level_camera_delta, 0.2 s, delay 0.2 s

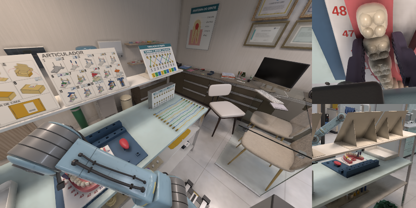R -474 632 249, 2 100 4, 57 -4 82, 32. Base. Camera 697, 0 56 83, 100 0 0

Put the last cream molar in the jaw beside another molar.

R500490498500500500511 B500500500
